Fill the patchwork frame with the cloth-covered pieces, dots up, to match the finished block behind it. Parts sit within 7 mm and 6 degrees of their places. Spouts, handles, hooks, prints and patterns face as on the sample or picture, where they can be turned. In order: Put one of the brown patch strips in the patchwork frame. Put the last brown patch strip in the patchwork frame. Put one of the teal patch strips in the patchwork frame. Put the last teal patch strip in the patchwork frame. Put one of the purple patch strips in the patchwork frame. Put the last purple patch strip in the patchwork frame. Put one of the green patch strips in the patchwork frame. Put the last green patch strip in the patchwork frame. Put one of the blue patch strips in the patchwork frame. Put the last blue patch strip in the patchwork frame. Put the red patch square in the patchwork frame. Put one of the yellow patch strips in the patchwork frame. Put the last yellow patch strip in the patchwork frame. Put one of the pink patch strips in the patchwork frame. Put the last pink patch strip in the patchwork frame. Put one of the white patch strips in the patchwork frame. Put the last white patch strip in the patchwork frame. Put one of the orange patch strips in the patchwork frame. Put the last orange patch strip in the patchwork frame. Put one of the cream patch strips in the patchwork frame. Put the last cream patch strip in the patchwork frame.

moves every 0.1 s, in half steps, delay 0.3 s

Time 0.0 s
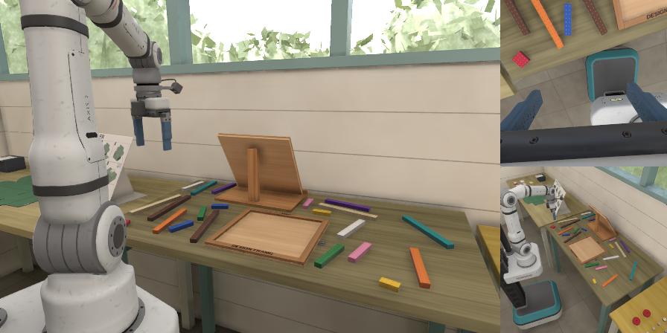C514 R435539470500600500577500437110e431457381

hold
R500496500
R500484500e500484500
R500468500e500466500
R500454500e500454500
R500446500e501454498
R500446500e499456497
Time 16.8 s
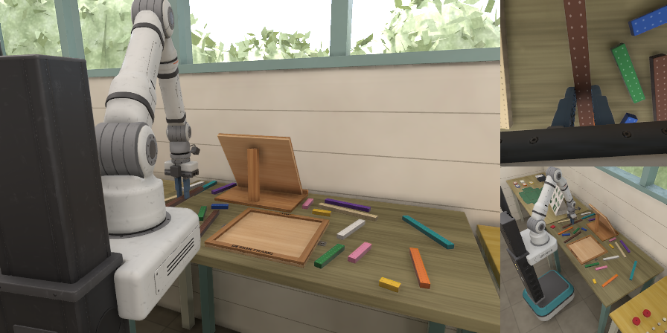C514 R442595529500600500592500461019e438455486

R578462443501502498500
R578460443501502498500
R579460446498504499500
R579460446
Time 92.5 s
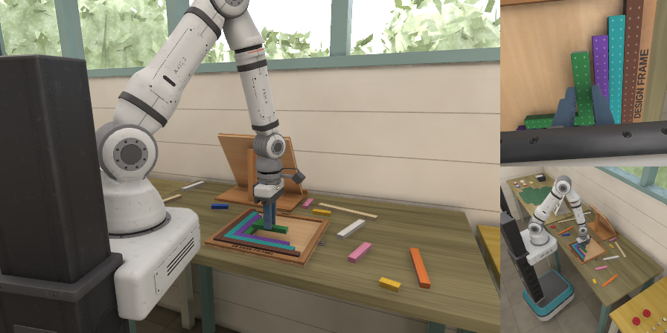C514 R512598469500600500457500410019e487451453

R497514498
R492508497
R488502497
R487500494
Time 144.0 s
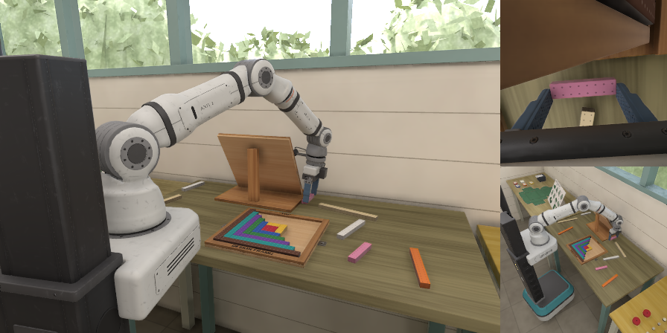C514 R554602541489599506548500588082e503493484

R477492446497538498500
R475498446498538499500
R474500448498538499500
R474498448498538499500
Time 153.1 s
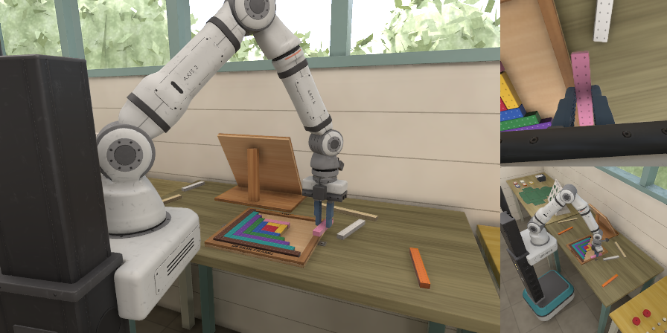C514 R549595464500600499583499444019e500459446

R458506530500490500500
R472504518502492501500
R487502509
hold
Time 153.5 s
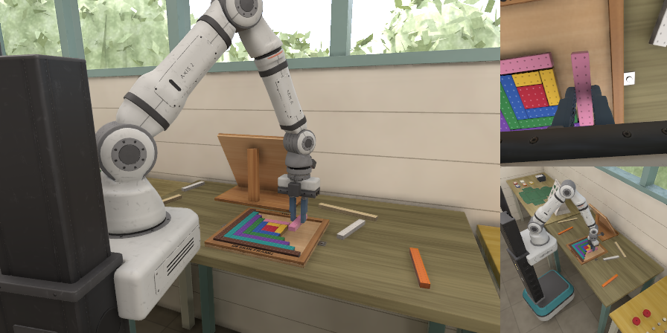C514 R533596475500600499588500453019e493456454

hold
hold
R500510500
R500520500
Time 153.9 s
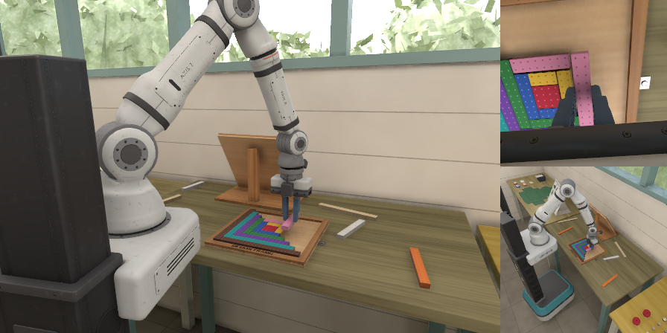C514 R528597479499600500590501457019e492456456

R500526500
R500522500
R498518499
R497512498
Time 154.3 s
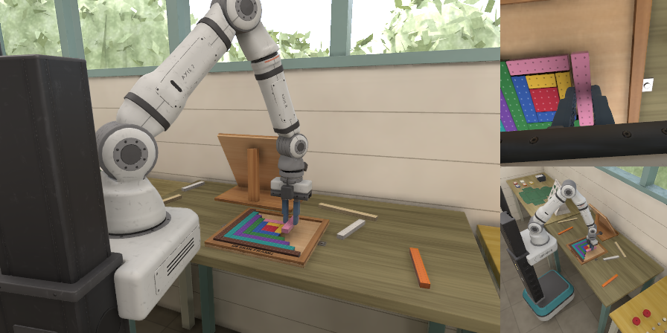C514 R528600479499600500590501457019e493457456

R492508497
R489504495
R488500497
R490500496
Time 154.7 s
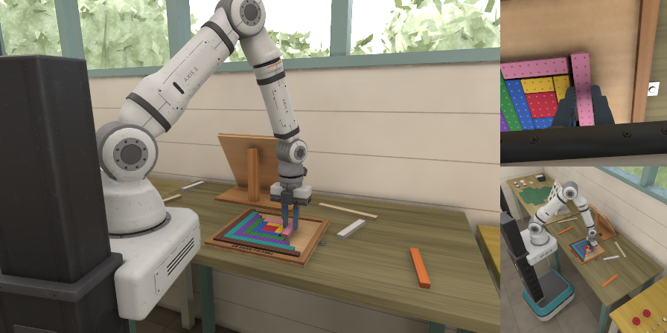C514 R528603478499600500590501457019e495460458

R497500498
R502500501500500500510
R502500501500500500508
hold
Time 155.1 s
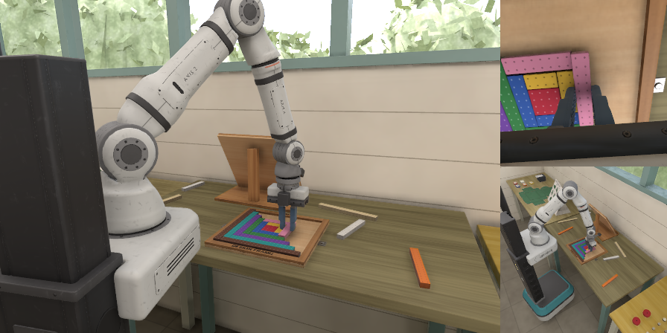C514 R526604478500600500590500457019e495460458

hold
hold
hold
R491480504
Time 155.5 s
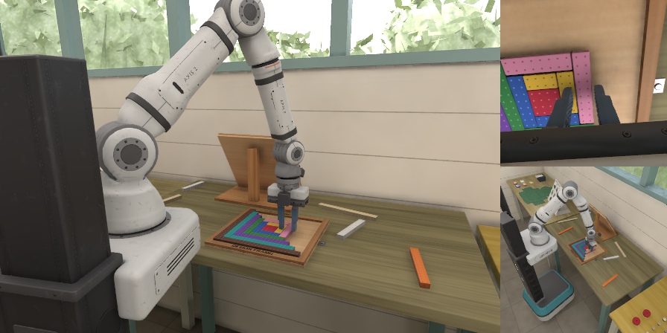C514 R526604478500600500590500457027e495460458

R476460511500500500507
R454458521500502500500
R431472530
R415484541500504500500
R404488551
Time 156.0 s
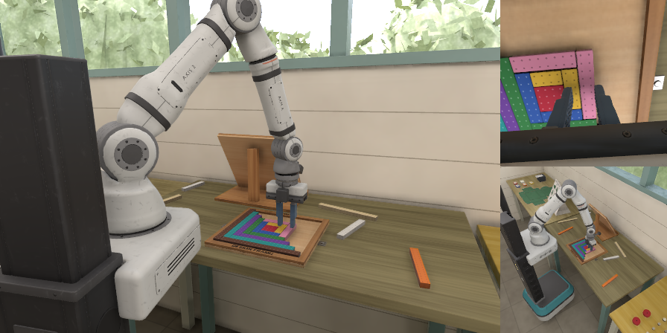C514 R525601479500600500590500456027e492457457

R402492554500502500500
R406498556500502500500
R410500561500504500500
R413500563
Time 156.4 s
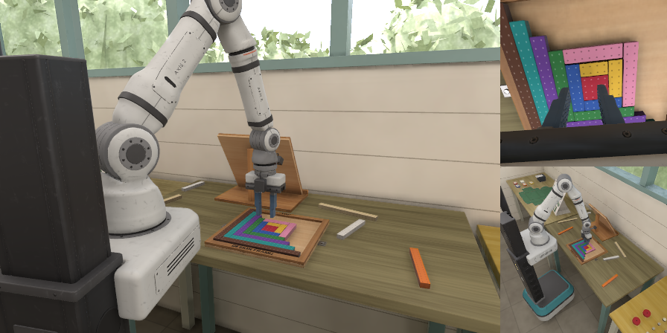C514 R508595487500600500589500454034e480451462

R415500564501504503500
R420500568
R423500570
R426500572502502501500
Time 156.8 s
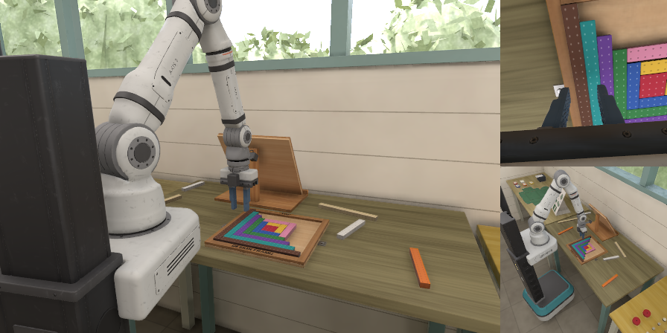C514 R491595498501600499588499453034e468450470

R430500574502504501500
R435500577
R437500581500504500500
R441500583
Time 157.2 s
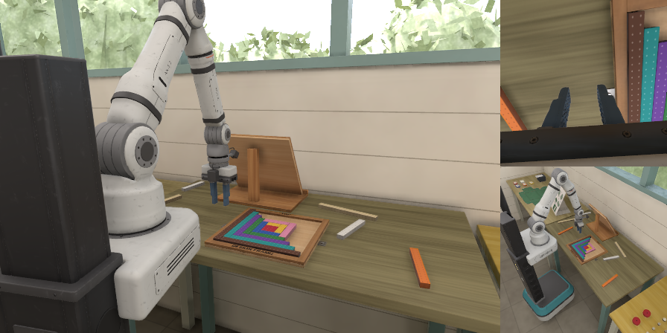C514 R474595511500600499587499451034e458452478

R445500584
R448498586501502503500
R454498589501504503500
R457500591502504501500
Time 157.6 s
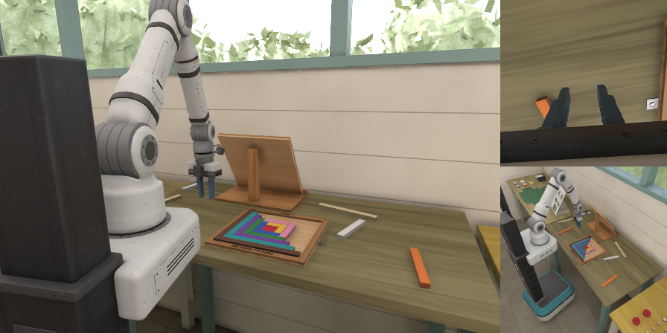C514 R459595530501600499586499449034e449456485

R459500595
R461500596500502500500
R466500599500504500500
R469500601
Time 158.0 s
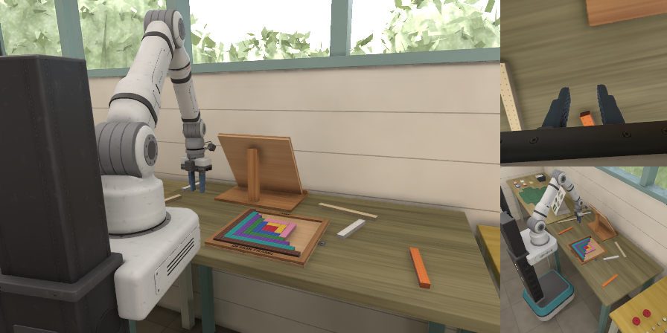C514 R449595548500600499585500447034e443462493

R473498603502504501500
R477496604
R482494607
R484494608502502501500
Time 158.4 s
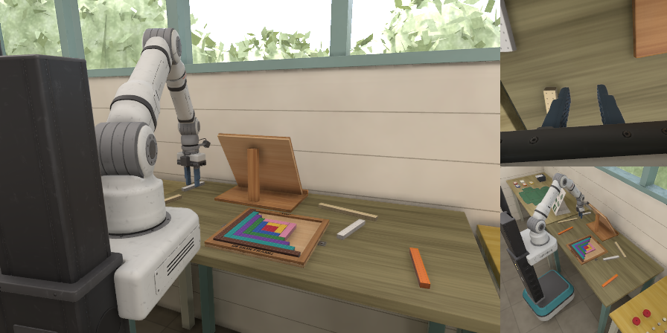C514 R442595569500600499584499445034e438473502

R487494600503504499500
R492494587501504498500
R496494563
R499498539502502501500
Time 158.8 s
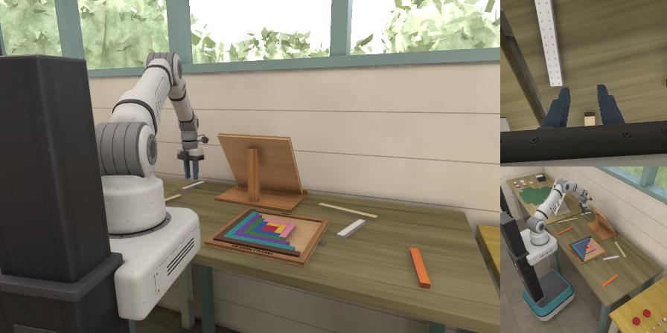C514 R438595588500600499583500444034e436489511

R498498518
hold
hold
R502498501
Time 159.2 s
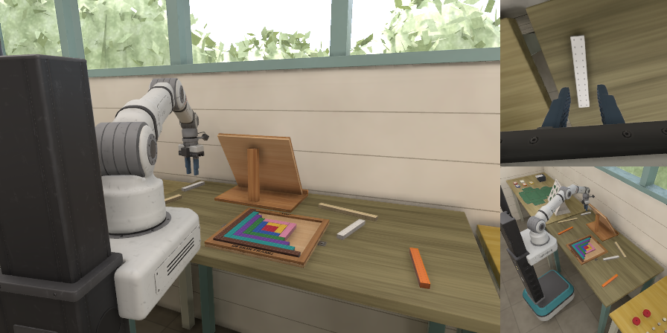C514 R436594605500600499581499442034e435506517

hold
hold
R498512499
R498526499
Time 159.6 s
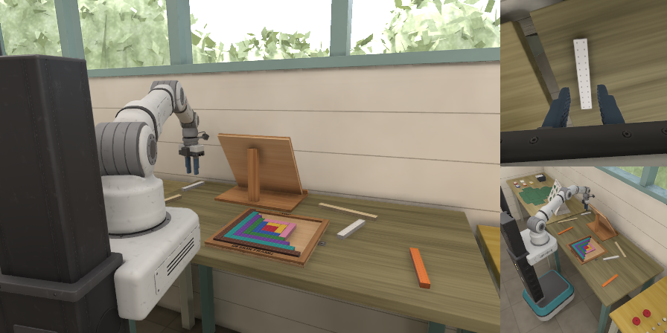C514 R436594606500600499581500442034e435506517

R500542500
R502550501
R501546498
R501536498
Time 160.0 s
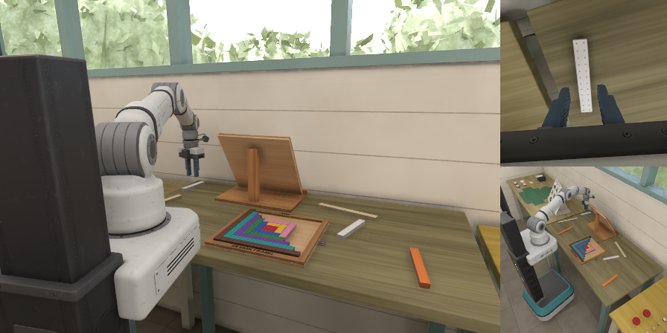C514 R436596606500600499581500442034e435508518

R500522500
R500514500
hold
hold
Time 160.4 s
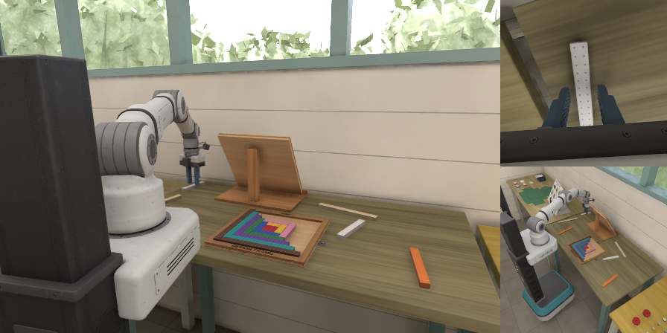C514 R436606606500600499581500442034e436514519

R500498500500500500466
R500500500
hold
hold
hold
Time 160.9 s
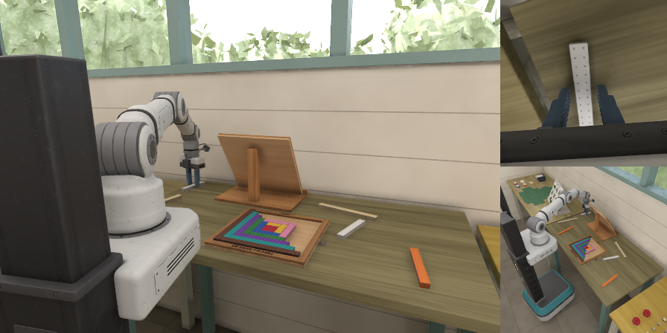C514 R436607606500600499581500442034e436515519

hold
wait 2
R500488500
R499474497
R500458488500506500500
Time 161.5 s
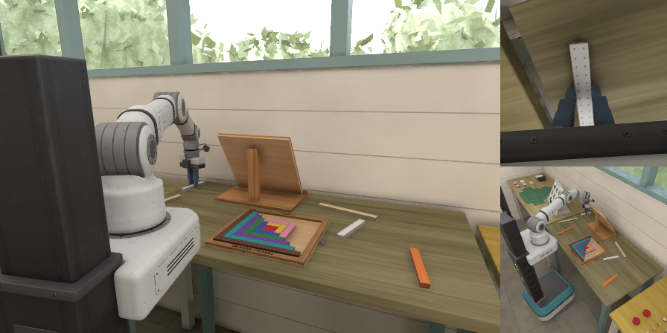C514 R436607606500600499581500442019e436515519

R502450475500512500500
R505446451500518500500
R508448427500522500500
R512456406500526500500
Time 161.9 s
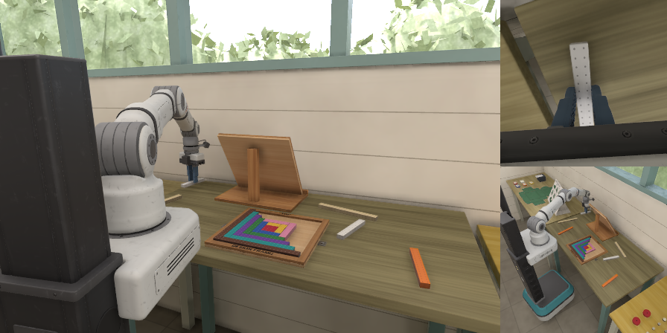C514 R436601604500600500580500439019e435510518

R516466396498526499500
R519478394497526501500
R524488394497526501500
R529492398498526499500
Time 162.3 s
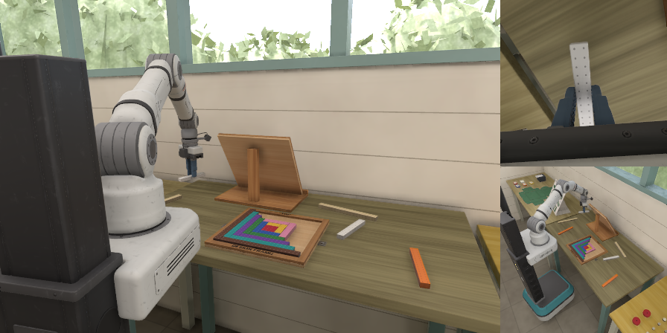C514 R438592589500600501569500427019e436487511

R533494403498524499500
R535494406500524500500
R540496410499526502500
R544494412497526501500
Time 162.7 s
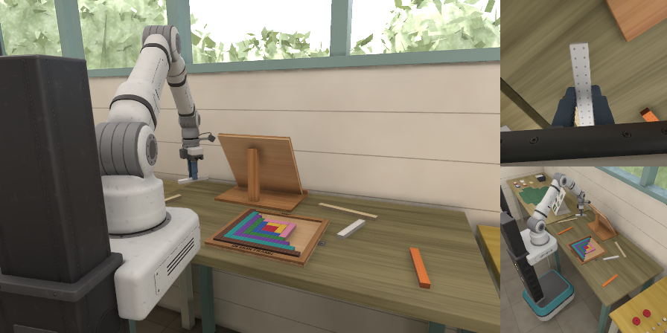C514 R444589567500600500554500416019e439469500

R549496415498526499500
R551498419498524499500
R554498421500524500500
R559500426500526500500
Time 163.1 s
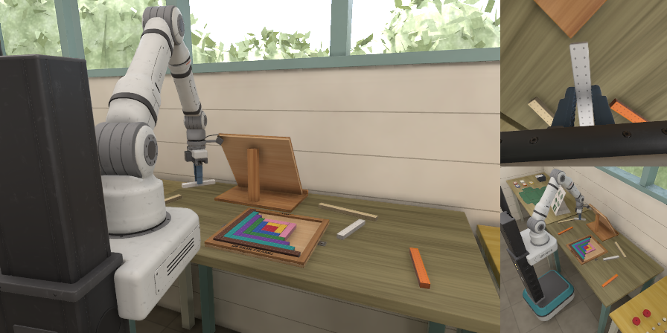C514 R452588548500600500538500407019e443459490

R564500429500526500500
R569502432498526499500
R572502434498524499500
R575504436498524499500
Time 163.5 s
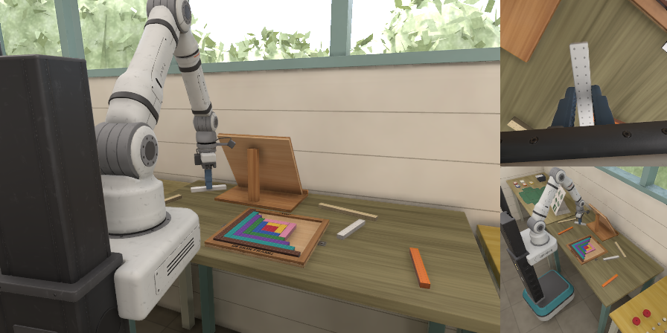C514 R464588532499600500520500402019e450453482

R578504440500526500500
R583504443500526500500
R586506446498524499500
R590508450498524499500
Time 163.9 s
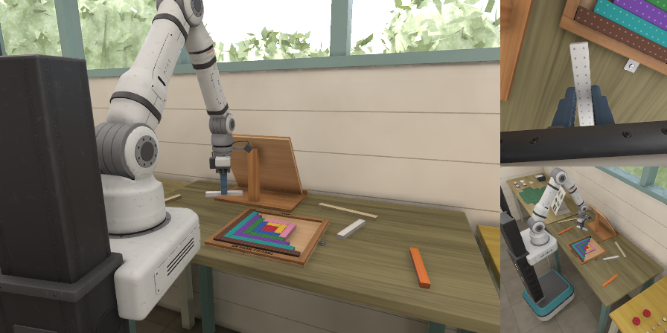C514 R479588519499600500502500400019e458450476

R594510453499526497500
R599516456501526498500
R599522459500526500500
R592526466498524499500
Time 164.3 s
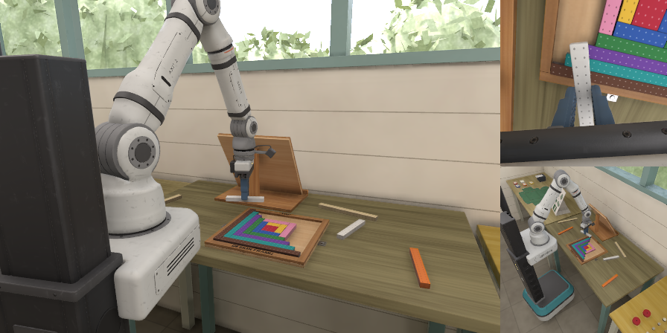C514 R497590508499600500484499401019e469451471

R580526475498524499500
R556520483501520498500
R535514489501516498500
R518506495
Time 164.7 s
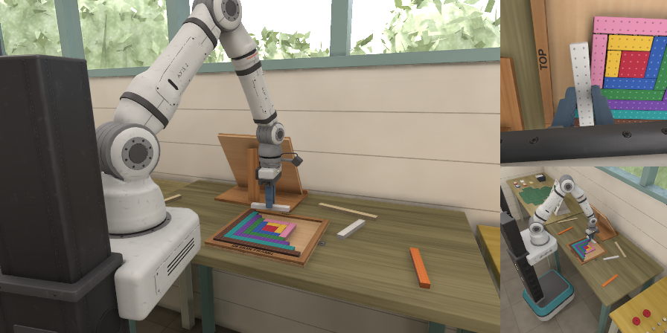C514 R517595500499600499466499406019e482455467

R506502499498504499500
hold
R500498500500500500500
hold
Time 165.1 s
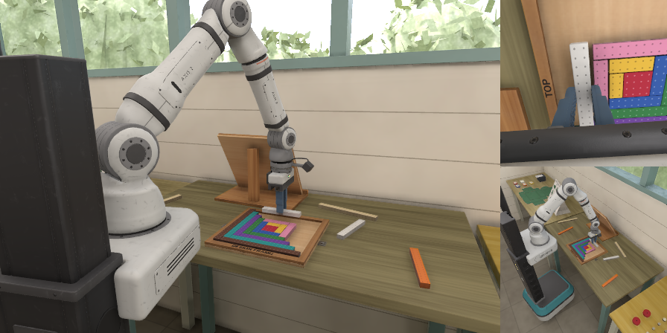C514 R524597498500600500457500410019e487459466

hold
R500510500
R500520500
R500526500
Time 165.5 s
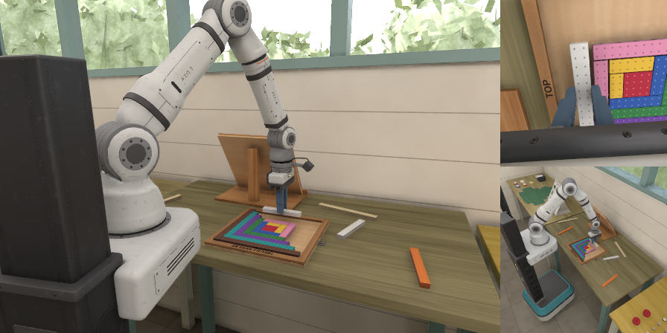C514 R524597498500600500457500410019e487459466

R500524500
R498518499
R496512500
R490508496
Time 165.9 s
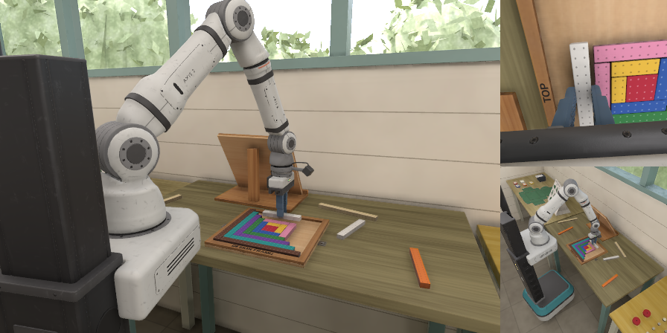C514 R524601498500600499457499410019e489461468

R489504495
R489500495
R489500495
R496500500
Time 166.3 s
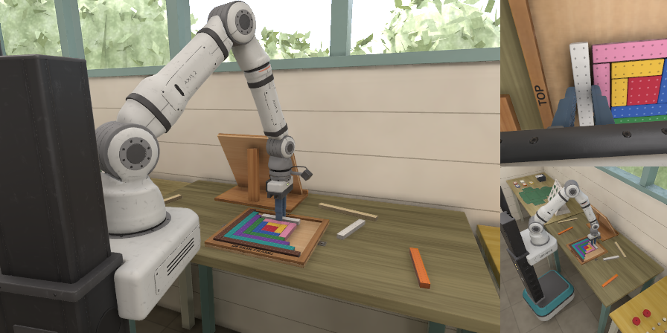C514 R523604498500600500457500410019e490463469

R502500501499500502510
R502500501499500502508
hold
hold
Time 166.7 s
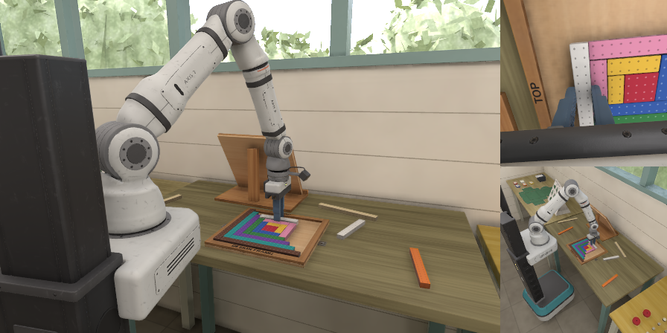C514 R521604497500600500457500410019e489462469

hold
hold
hold
hold
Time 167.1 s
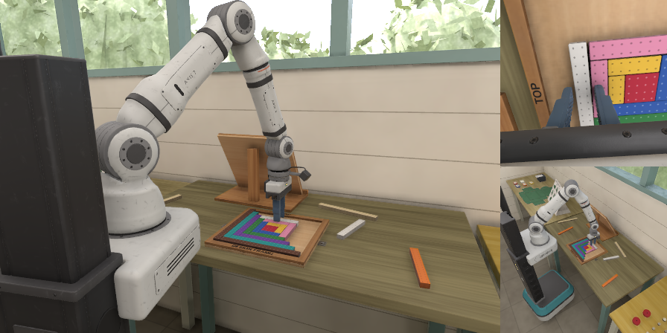C514 R521604498500600499457499410027e490463469

R507480497500492500500
R515460495500482500507
R529458492500472500500
R541472491500464500500
R555482487500462500500
R563488486500462500500
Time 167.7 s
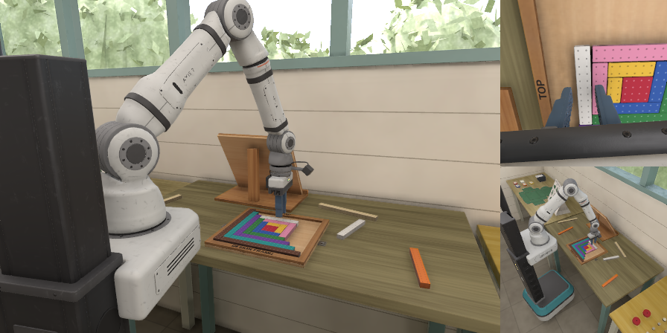C514 R524599497500600499464499407033e489460467

R566494485500462500500
R566498485500462500500
R566500485500462500500
R566498485501462498500
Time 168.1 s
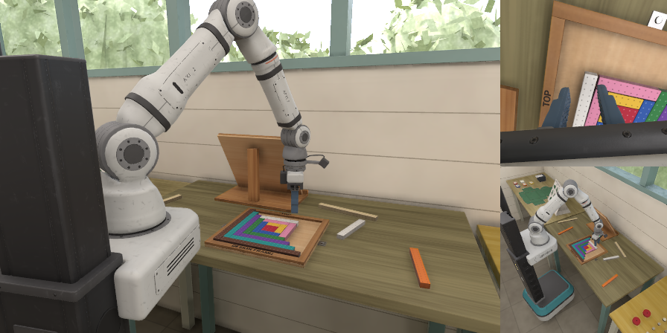C514 R535595494499600500491500400034e492460463

R564498484500462500500
R566494485500462500500
R566490485500462500500
R566484485501462498500
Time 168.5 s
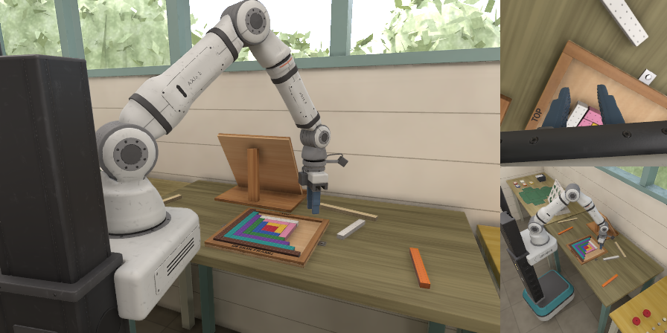C514 R549595491500600500519500402034e498464460

R564482484499462497500
R564482484498462499500
R560484488500462500500
R550486489500462500500
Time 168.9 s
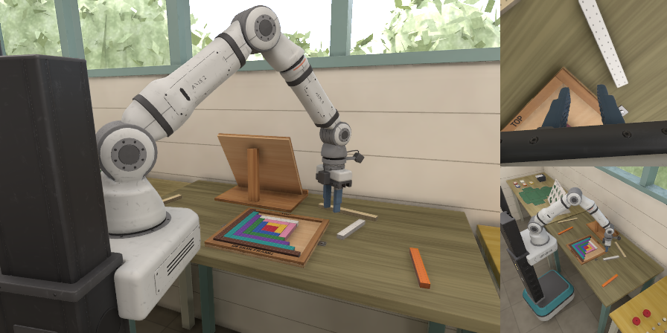C514 R563593488499600500545500411034e504468457

R534490491500468500500
R520494494500476500500
R510498499
R504498500501496498500
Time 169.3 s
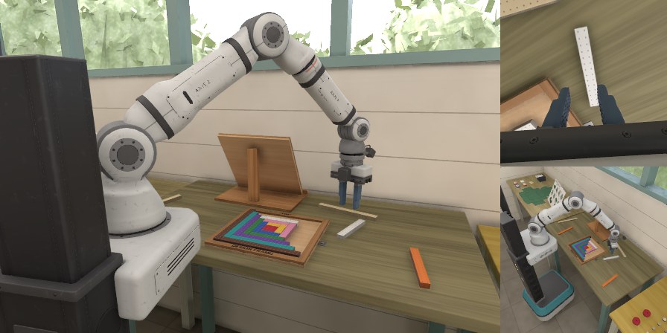C514 R574590486499600500567500426034e508472455

hold
hold
R498518499
R498540499
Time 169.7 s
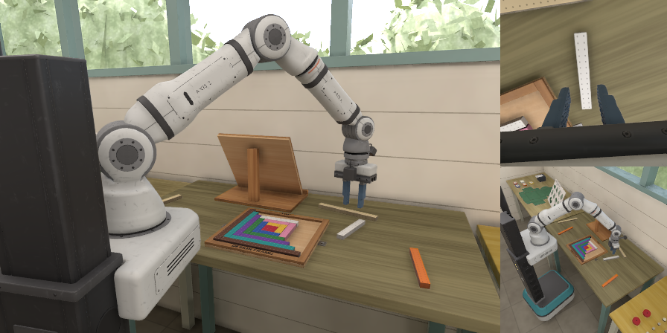C514 R576589485499600500573500432034e510473455

R498564499
R501572498
R501562498
R500542500
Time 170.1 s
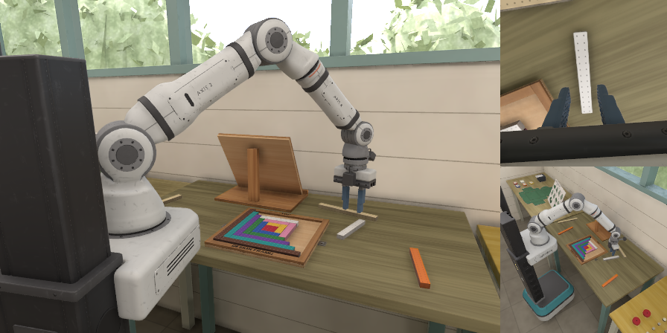C514 R576594485500600500573500432034e511475455

R498524499
R498512499
hold
hold
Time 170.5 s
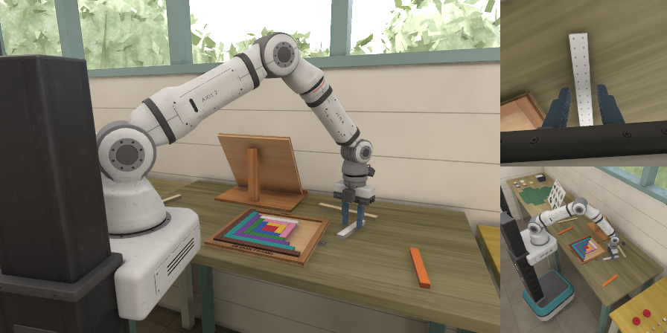C514 R576606485500600500573500432034e515483457

R500500500500500500466
hold
hold
R500500500
hold
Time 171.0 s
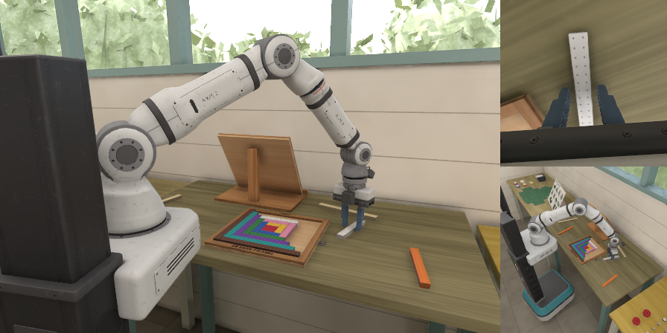C514 R576607485500600500573500432034e515484457

hold
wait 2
R500488500
R497476501
R489466498500498500500
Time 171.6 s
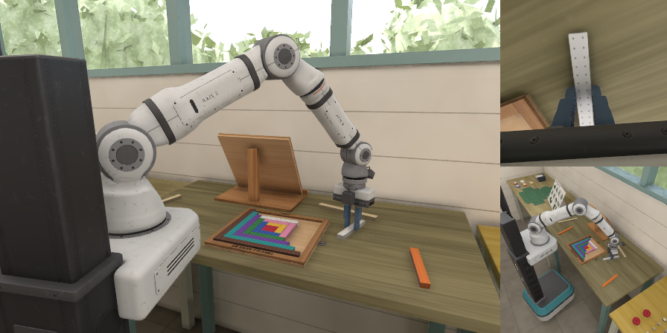C514 R576607485500600500573500432019e515484457

R477462495500492500500
R456462491500488500500
R435466487499486502500
R414474483499484502500
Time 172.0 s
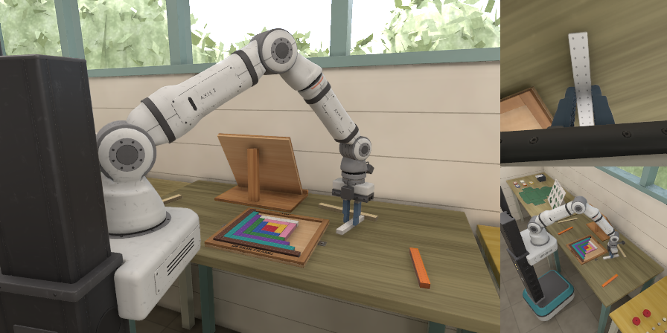C514 R575603485500600500573500432019e514481456

R401482480500482500500
R395494479500482500500
R397502480499484502500
R407506482499484502500
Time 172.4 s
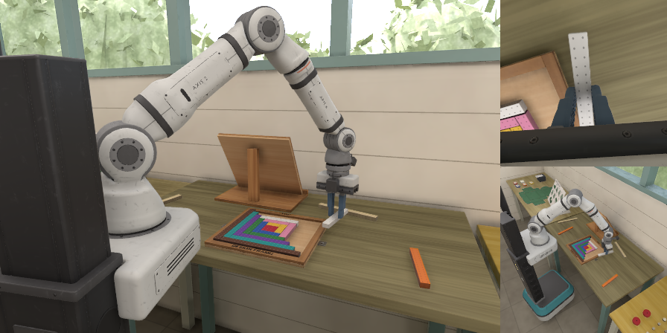C514 R560596482500600500581500441019e506469455

R421506486500484500500
R444506488500486500500
R467506493499490502500
R485504498
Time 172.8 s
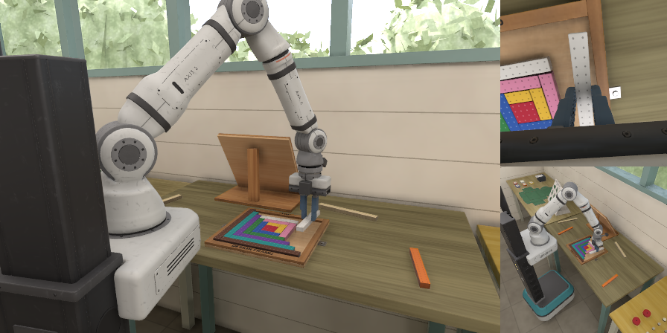C514 R540596478500600500587500451019e497459454

R496500500500498500500
hold
hold
R501510498
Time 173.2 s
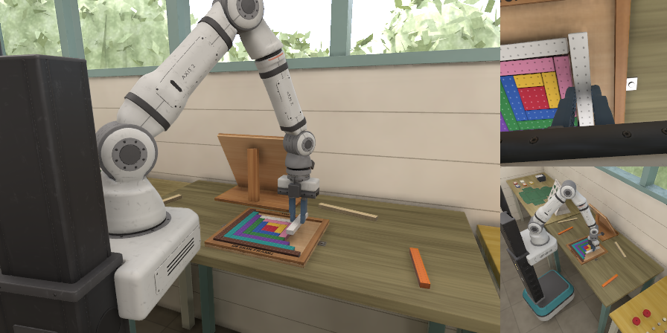C514 R533597476499600499590500457019e494457454

R500520500
R500526500
R500524500
R498518499
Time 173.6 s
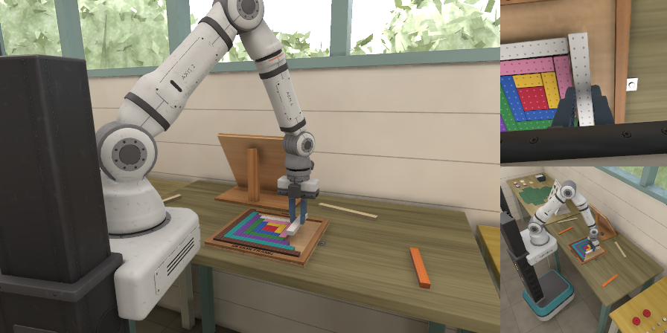C514 R533598476500600500590500457019e494457454

R497512498
R492508497
R489504498
R488500497
